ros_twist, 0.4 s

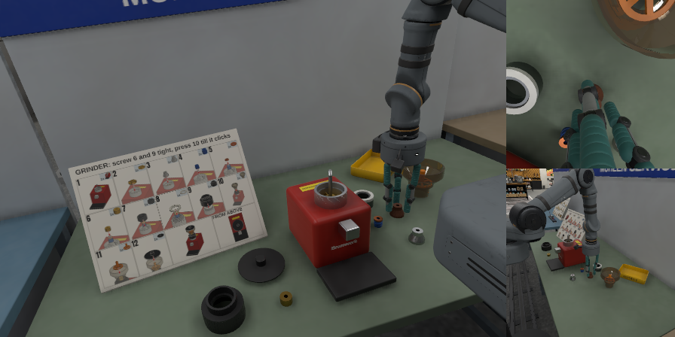R 480 -37 34, 0 -1 -100, -1 -100 1, 35. Base. Camera -139 465 542, 88 -18 -44, -25 -96 -12

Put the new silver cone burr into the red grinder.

twist: {linear: {x: -0.002, y: 0.001, z: 0.066}, angular: {x: 0.00, y: 0.00, z: 0.00}}
gripper: {position: 0.035}
cmd_vel: {linear: {x: 0.000, y: 0.000}, angular: {z: 0.000}}
